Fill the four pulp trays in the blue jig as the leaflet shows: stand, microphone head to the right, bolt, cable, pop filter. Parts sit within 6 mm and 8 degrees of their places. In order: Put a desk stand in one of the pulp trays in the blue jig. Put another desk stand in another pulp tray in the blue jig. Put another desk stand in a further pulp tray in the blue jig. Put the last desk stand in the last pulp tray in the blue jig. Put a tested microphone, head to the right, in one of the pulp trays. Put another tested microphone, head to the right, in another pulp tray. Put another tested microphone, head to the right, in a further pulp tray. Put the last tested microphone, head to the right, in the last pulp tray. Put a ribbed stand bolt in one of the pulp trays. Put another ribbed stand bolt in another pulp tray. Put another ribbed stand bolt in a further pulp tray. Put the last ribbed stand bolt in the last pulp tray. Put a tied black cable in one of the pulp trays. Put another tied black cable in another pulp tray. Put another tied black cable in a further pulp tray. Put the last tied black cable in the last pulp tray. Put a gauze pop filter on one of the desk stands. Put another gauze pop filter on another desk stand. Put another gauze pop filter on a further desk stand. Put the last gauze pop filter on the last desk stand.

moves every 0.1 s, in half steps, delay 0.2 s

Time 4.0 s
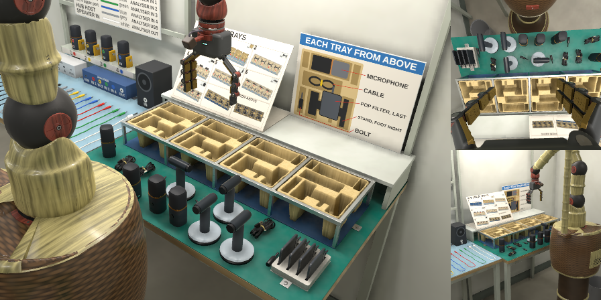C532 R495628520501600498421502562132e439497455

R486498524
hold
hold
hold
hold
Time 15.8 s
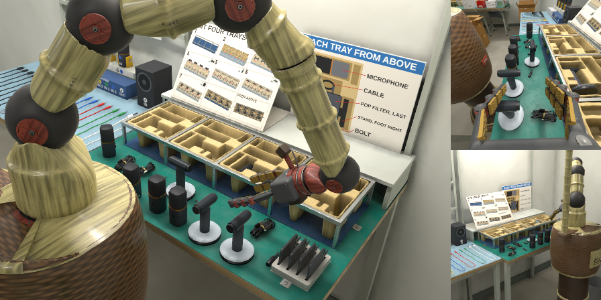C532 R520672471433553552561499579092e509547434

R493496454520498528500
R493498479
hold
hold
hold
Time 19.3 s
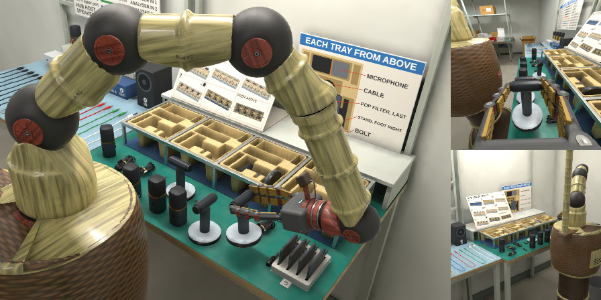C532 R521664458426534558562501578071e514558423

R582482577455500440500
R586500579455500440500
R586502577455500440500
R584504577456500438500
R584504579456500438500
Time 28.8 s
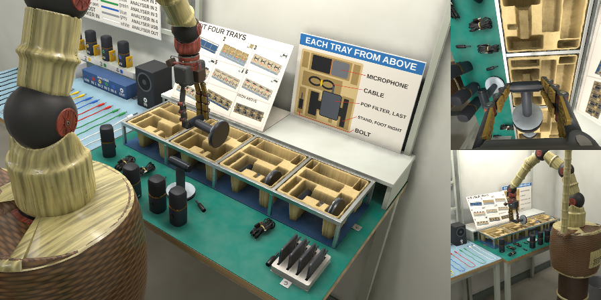C532 R483666560508599493562500579071e448521498

hold
R500518498498500498500
R500542500
R500558500498500498500
R502556500
R501550496500500498500
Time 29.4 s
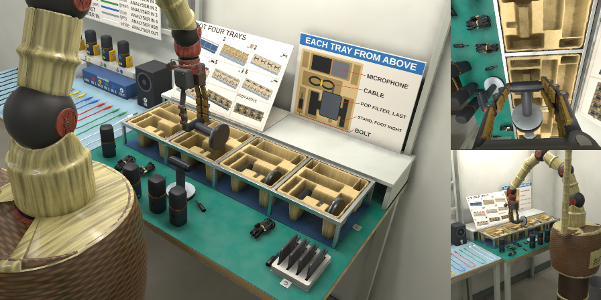C532 R484670560508599492562501579071e449523500

R499542496500500498517
R498522498
hold
R501498496500500500500
hold
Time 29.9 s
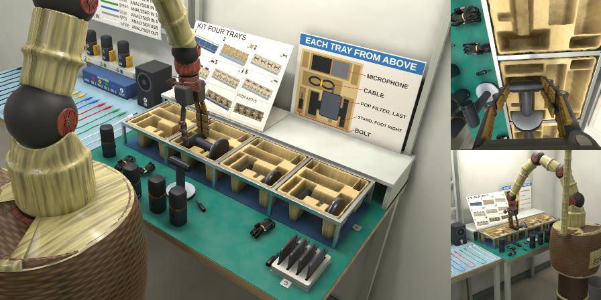C532 R484682560509599492562500579071e451530506

hold
hold
hold
R499492496
R499472496504494503500
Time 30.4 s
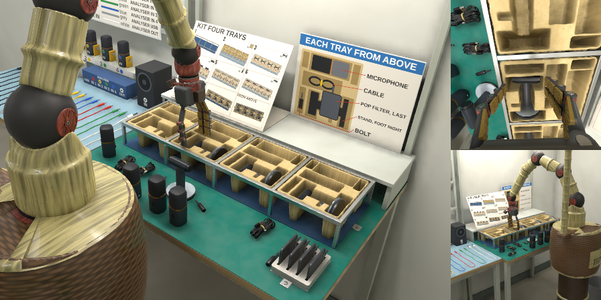C532 R484682560509599492562501579088e451531506

R499450494507488507504
R499444482511472518500
R496452465515458529500
R495470455516448537500
R494486452514446539500
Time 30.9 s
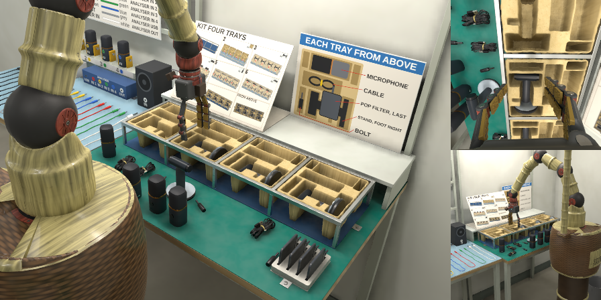C532 R483675559504600497554500584088e451525500

R492496450511444542500
R491498448507444544500
R491496446503444545500
R489498443498442546500
R491496444492442545500
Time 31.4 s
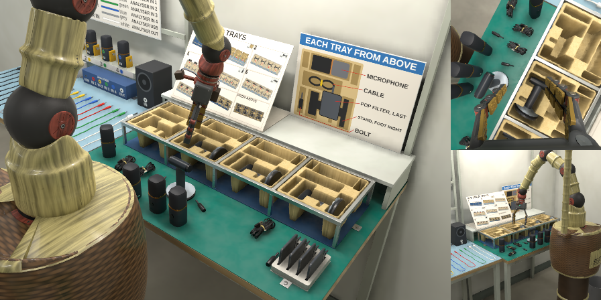C532 R481671548470595502509500600092e462524492

R491496444488442545500
R489496443483442542500
R490498441479442541500
R491496442475444538500
R491496444472444534500
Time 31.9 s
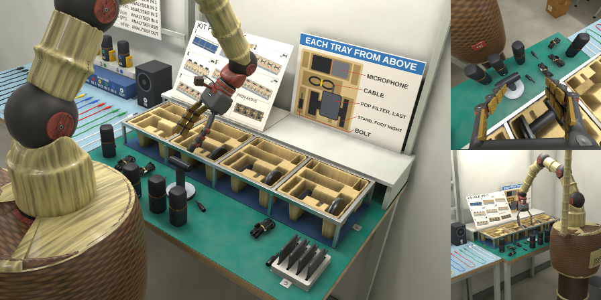C532 R479670534441577474459500591092e474537499

R494496452475454526500
R494496464481466519500
R498496477488480510500
hold
hold
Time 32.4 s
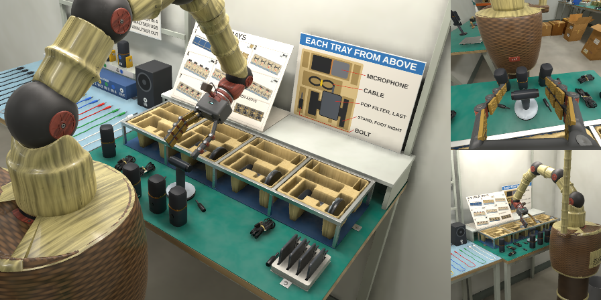C532 R477670523443552437426499567092e476553511

hold
hold
hold
R500500498
R498500500
hold
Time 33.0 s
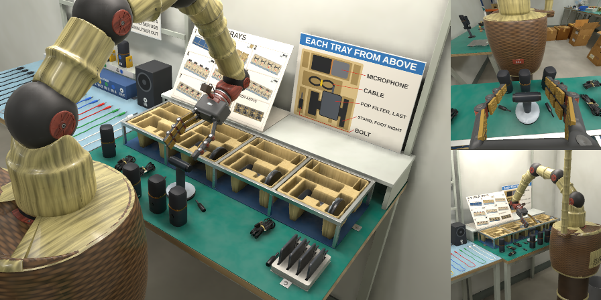C532 R477670522445550433423500564092e476554513

hold
R501496496
R501498496
R502516498500498500500
R502538498
R502552498
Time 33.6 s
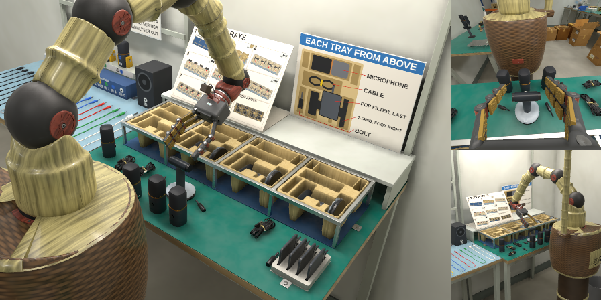C532 R477670522445550433423500564092e476555513

R502550498500500500460
R500532498500500500460
R499512496502500500460
hold
R501496496500500498460
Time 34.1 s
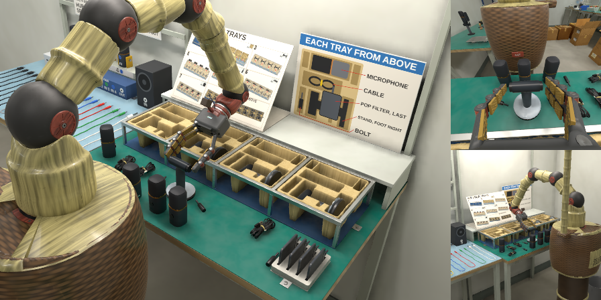C532 R478681522445549432422500563090e478564516

R500496498500500500460
R500498498500500500490
R500498498500500500490
R500498498500498500490
hold
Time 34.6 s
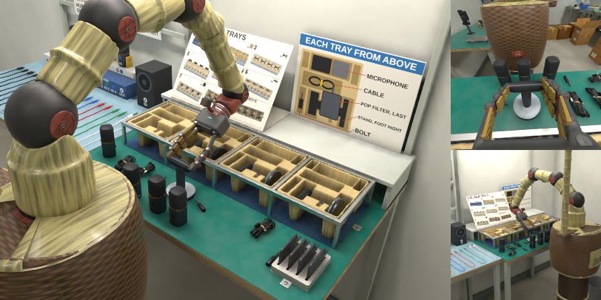C532 R477681522445549433422500563072e477564516

R500496498500500500500
R500478498502502498500
R500452498505506497500
R500414498509512493500
R498386500512518490500
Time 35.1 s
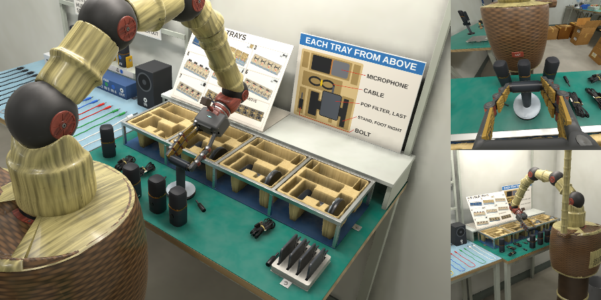C532 R478679523445550433423500563071e477563516

R491374517519528481500
R482378535525536474500
R472404556526544466500
R466436571525550462500
R460472582523554459500
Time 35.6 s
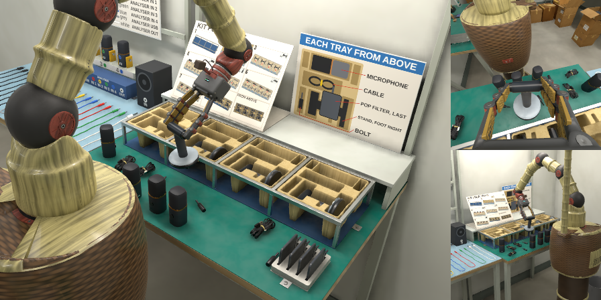C532 R475653527443569455439500579071e470534501

R457494590521554457500
R454506592518552454500
R454510594514552452500
R454514592509552449500
R452514591504552450500
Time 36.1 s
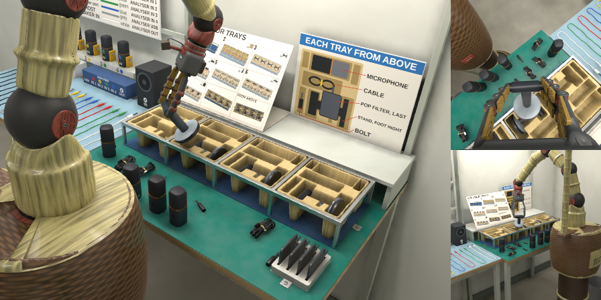C532 R464649549463593491480502598071e452515488

R453512589500550451500
R455512586498548453500
R455512586493548454500
R453514585488548453500
R453516585483548455500
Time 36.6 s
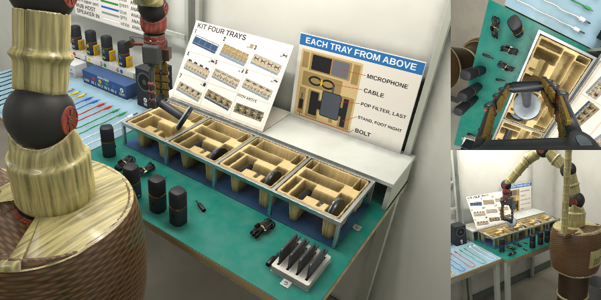C532 R453654571504600497525502597071e434514494

R454522583481548456500
R463530565483538467500
R480540535489522480500
R494534509497508491500
R501514496
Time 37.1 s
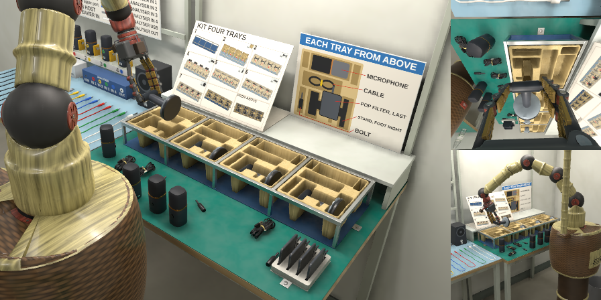C532 R443660592533591474560502580071e420535520

R499498496
hold
hold
hold
hold
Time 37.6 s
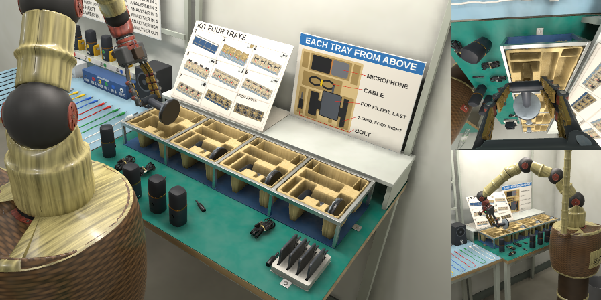C532 R442664592534590473561500579071e419540524

R503494496
R503494496
hold
Re499526508
hold
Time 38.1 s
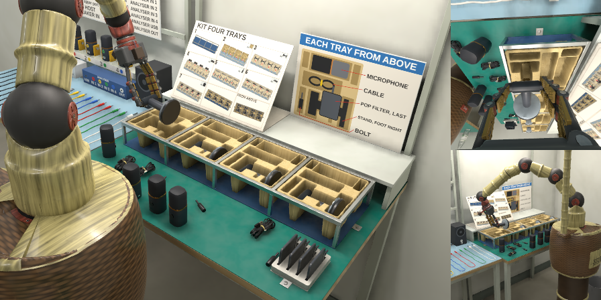C532 R443664592534590473561500579071e419540524

R500498498
R503518496498500498500
R505540497498498498500
R503556496
R502554498
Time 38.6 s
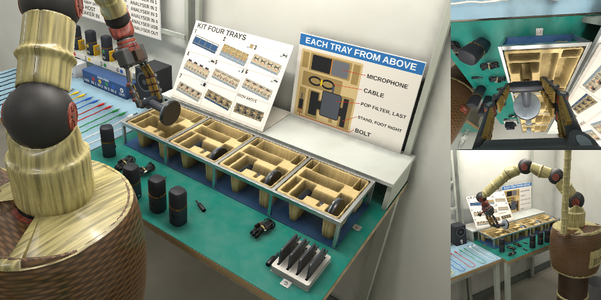C532 R443667592534590472562501579071e419542524

R501550496
R501542496500500500517
R499524496
hold
hold
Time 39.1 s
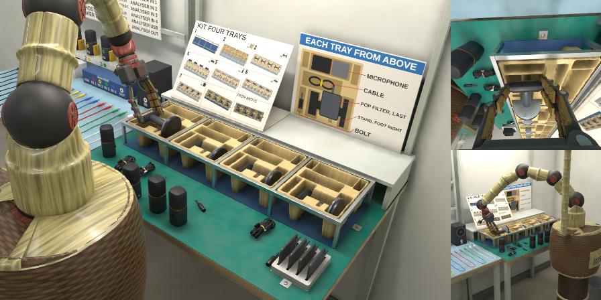C532 R443681592535590472561501579071e419551529

hold
hold
R500492498502498500500
R501472496506490503500
R501444496507480509500
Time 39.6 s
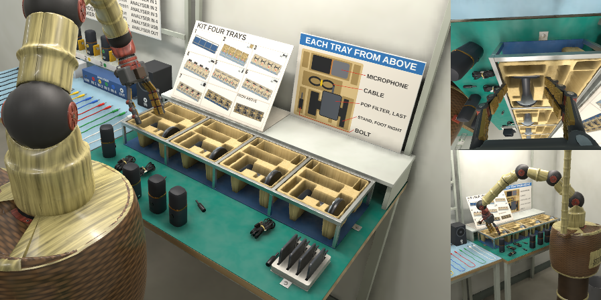C532 R443681592535590472561501579088e419552529

R501406496511466518500
R499386492514454527500
R497392483513444533500
R497416471510440534474
R494450463506438536500
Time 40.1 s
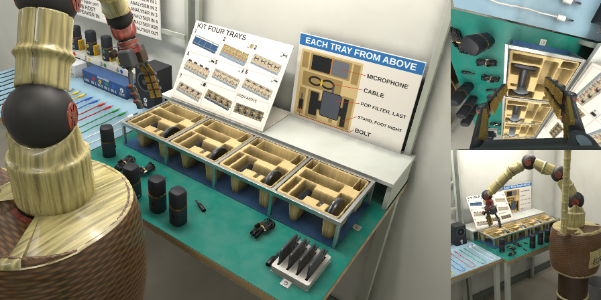C532 R443663592527596489537500593088e421534517

R493474456502438537500
R492498450496438538500
R491510446493438539500
R490516439489438539500
R490518438486438536500
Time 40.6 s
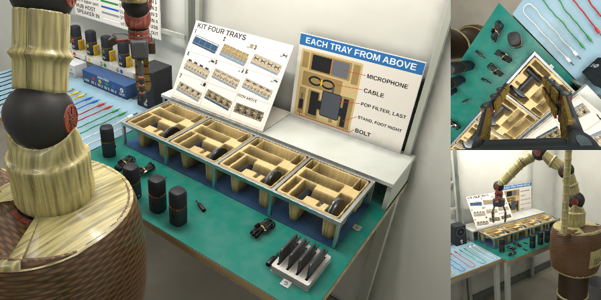C532 R441654582498600499482500598075e429519501

R490518438480438533500
R490518438476438533500
R490518438473438530500
R492518438471438528500
R492518436468438523500
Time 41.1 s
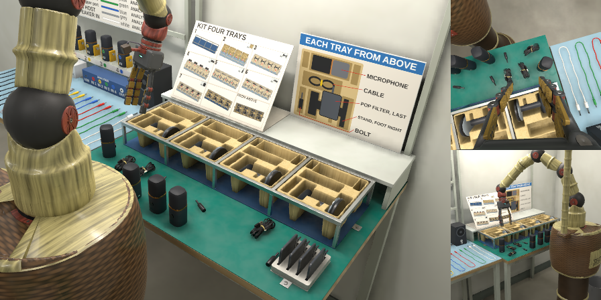C532 R439659568475595480437500578062e436523505

R491518434466436521500
R491516436463436516500
R492516436462436512500
R494516436463438506500
R496516437461438502500
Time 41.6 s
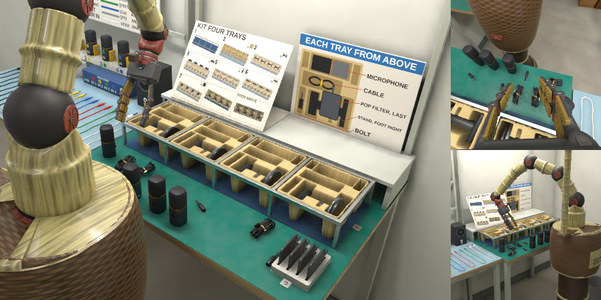C532 R436663551482577438404499528062e436536517

R496514439462436498500
R496516439461436493500
R494514438463436490500
R494516438464436486500
R496514440466436482500
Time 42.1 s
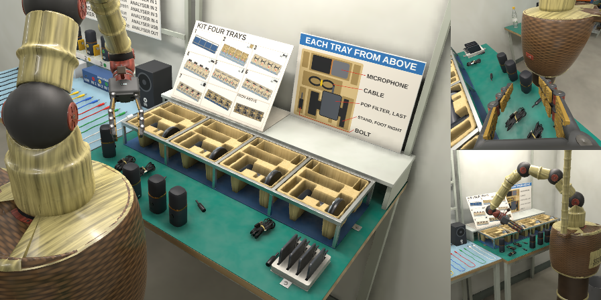C532 R436667538517555418402499479062e421548527

R497516443467438478500
R497514443472438475500
R497514447476440474500
R495510457481452479500
R497506469489466484500
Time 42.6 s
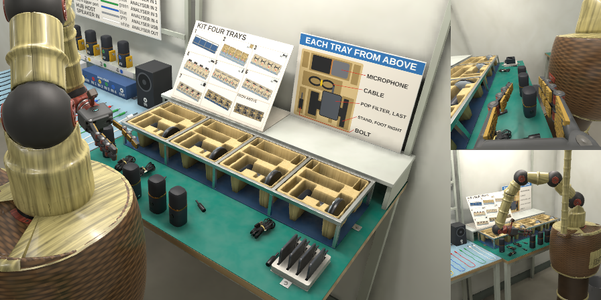C532 R435672523571521433432500427062e398559528

R501502484495482491500
hold
hold
R500496498
hold
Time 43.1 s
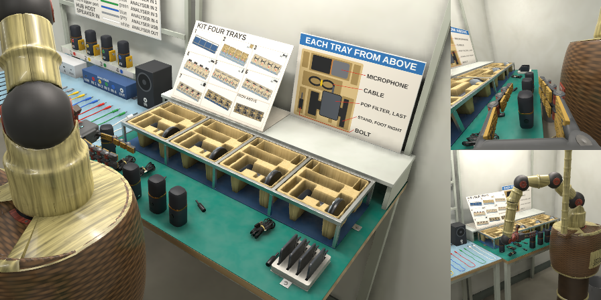C532 R434673517586509449449500414062e385566525

hold
R499496496
R499496496
R499496496
hold
hold
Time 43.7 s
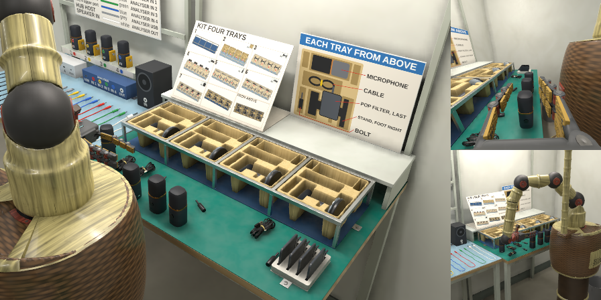C532 R434673517585509449448500414062e385566525

R507520497
R511544498
R511560498
R504560499
R503556496
R501546496500500500460
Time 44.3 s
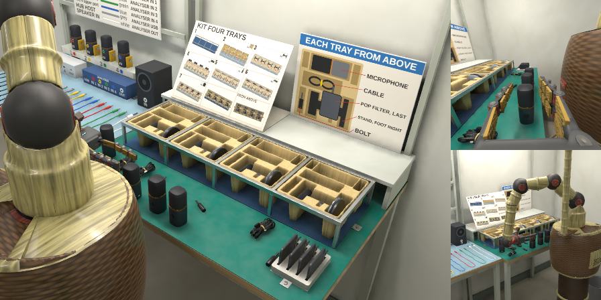C532 R435679517585509448448500414062e385573528

R500526498502500500460
R500508498502498502460
R500498498502498502500
R501496496500500500500
R501496496500500500460
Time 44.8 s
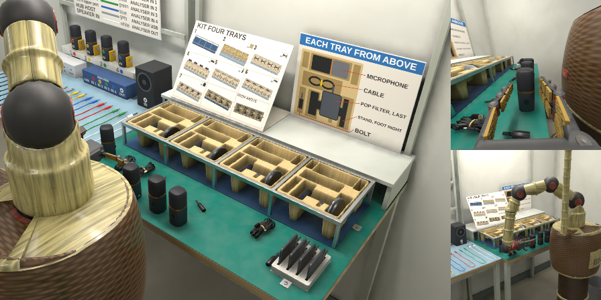C532 R435691518585509449448500414062e384583530

R500498498500500500460
R500498498500500500460
R500498498500500500490
R500498498500500500490
R500492498502500500490
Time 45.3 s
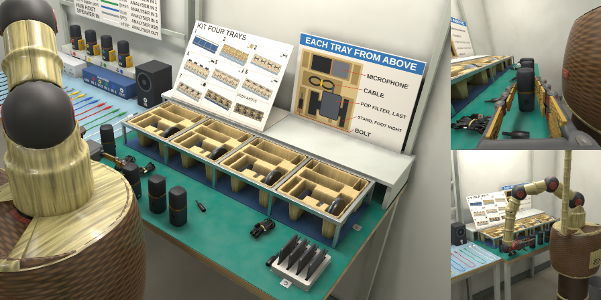C532 R435691517585509449449500414045e384583529

R501472496502500502500
R500442498503502505500
R500404500506502511500
R503378507511502518500
R513372529518504527500
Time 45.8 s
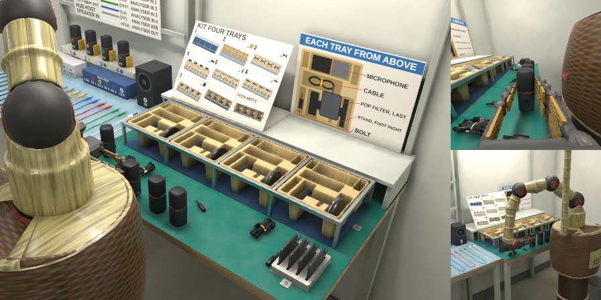C532 R436686517585511449449499414044e385576528

R523382555523506534500
R538416589527506543500
R548452613531504548500
R552486624531504548500
R552504628533504546500
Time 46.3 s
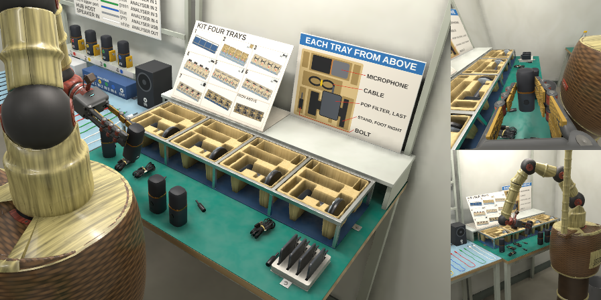C532 R440659528576542451446500416044e399537514

R552514626533502544500
R552514626535502544500
R552514626535502546500
R553514629537502547500
R554516627537504547500
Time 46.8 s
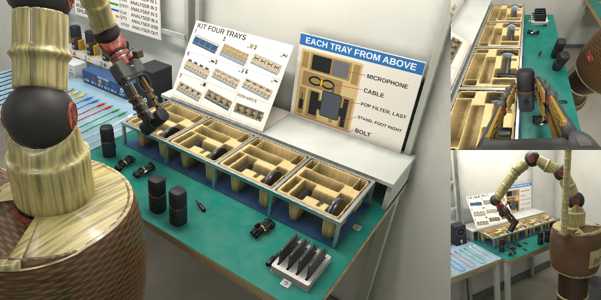C532 R453661560549580464442499418044e419529512

R552516626535504544500
R550516624535504542500
R549514618534502540500
R539510594529502533500
R526506563522502524500
